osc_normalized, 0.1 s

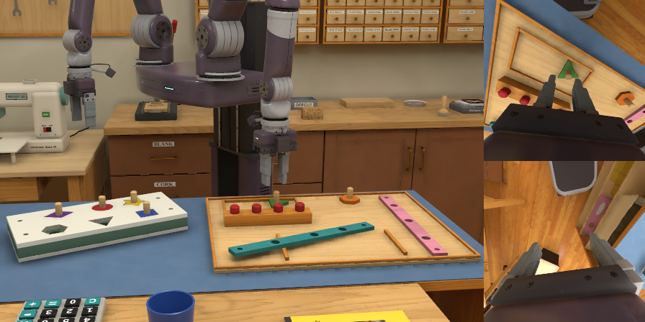R 322 -133 167, 0 0 -100, 0 100 0, 94. L 65 427 79, 0 0 -100, -98 21 -1, 34. Base. Camera 925 1455 501, -57 -77 -27, -80 59 0

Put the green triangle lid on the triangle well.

[0.000, 0.003, 0.000, 0.000, 0.000, 0.000, -1.00, -0.013, 0.002, -0.018, 0.000, 0.000, 0.000, 0.27, 0.000, 0.000, 0.000]
